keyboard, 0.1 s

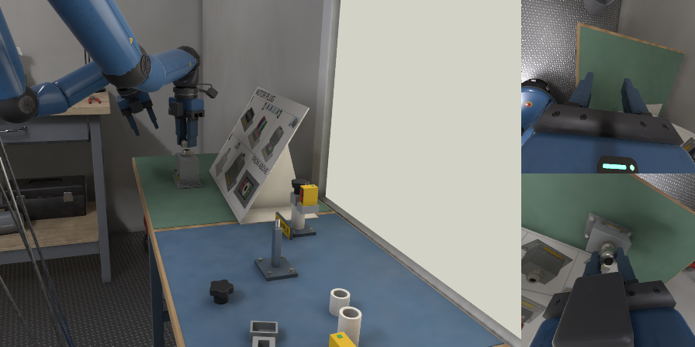R -199 290 1248, 0 100 0, -79 0 62, 31. L -354 285 1410, 23 90 37, 91 -34 26, 52. Base. Camera 410, 1 29 96, 100 -3 0

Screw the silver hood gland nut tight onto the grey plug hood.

R> f2 x1
